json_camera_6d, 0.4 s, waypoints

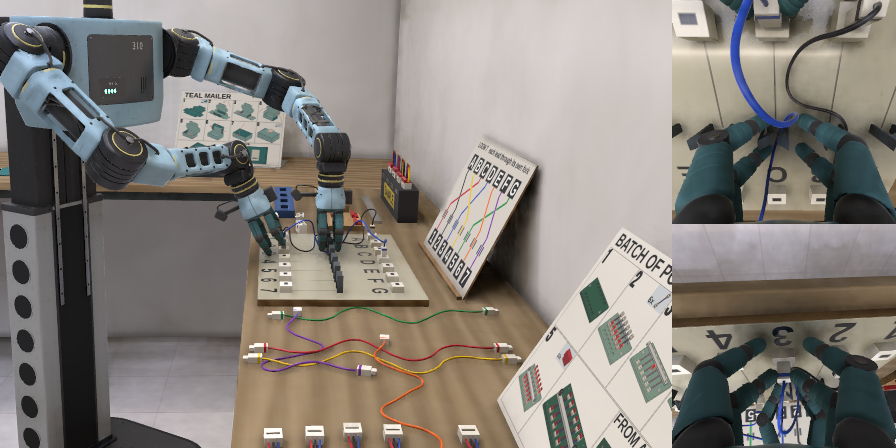R -139 43 1788, 42 85 31, -8 -31 95, 37, tips 18 -26 130, 19 28 131, -19 13 126, -19 -14 126. L -15 43 1809, -3 97 24, -8 -24 97, 26, tips 18 21 131, 19 -21 131, -19 -21 131, -19 21 131. Base. Camera 509, 3 -97 -24
{"right": {"position": [-0.139, 0.043, 1.788], "rotation": [-0.903, 0.425, 0.058, -0.083, -0.306, 0.948], "gripper": 0.037, "thumb": [0.018, -0.026, 0.130], "index": [0.019, 0.028, 0.131], "middle": [-0.019, 0.013, 0.126], "ring": [-0.019, -0.014, 0.126]}, "left": {"position": [-0.015, 0.043, 1.809], "rotation": [-0.997, -0.009, -0.082, -0.077, -0.240, 0.968], "gripper": 0.026, "thumb": [0.018, 0.021, 0.131], "index": [0.019, -0.021, 0.131], "middle": [-0.019, -0.021, 0.131], "ring": [-0.019, 0.021, 0.131]}, "base": [0.000, 0.000, 0.000]}

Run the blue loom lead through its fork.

{"right": {"position": [-0.140, 0.043, 1.787], "rotation": [-0.901, 0.429, 0.060, -0.083, -0.309, 0.948], "gripper": 0.042, "thumb": [0.018, -0.030, 0.131], "index": [0.019, 0.028, 0.131], "middle": [-0.019, 0.017, 0.128], "ring": [-0.019, -0.017, 0.128]}, "left": {"position": [-0.015, 0.043, 1.808], "rotation": [-0.997, -0.009, -0.082, -0.077, -0.240, 0.968], "gripper": 0.023, "thumb": [0.018, 0.020, 0.131], "index": [0.019, -0.020, 0.131], "middle": [-0.019, -0.020, 0.131], "ring": [-0.019, 0.020, 0.131]}, "base": [0.000, 0.000, 0.000]}
